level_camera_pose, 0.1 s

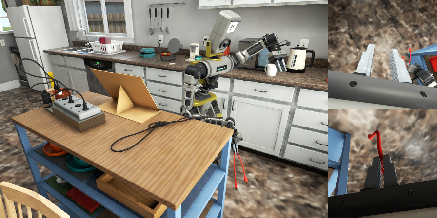R 460 871 1192, 22 95 -22, 95 -17 25, 7. L 724 345 1307, 23 83 -51, -91 0 -41, 29. Base. Camera 1471, -1 41 91, 100 3 0
R615718548522595478595483525007 L681586577523583449409500459029 B500500500

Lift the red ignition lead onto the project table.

R615713548522595478595483525000 L681581577
